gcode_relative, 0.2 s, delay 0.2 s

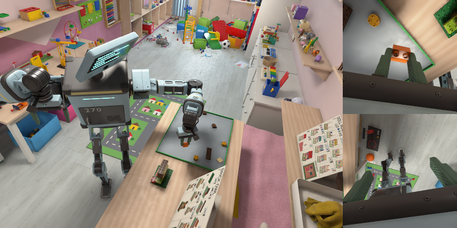R 400 -164 425, 0 0 -100, 0 -100 0, 110. L 364 476 145, -1 0 -100, 6 -100 0, 30. Base. Camera 1150 167 1081, -73 19 -65, 19 98 8

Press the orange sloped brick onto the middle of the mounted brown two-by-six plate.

T2 G91 G1 X16.1 Y-21.1 Z3.2 A0.2 B-0.1 C8.2 S0.0
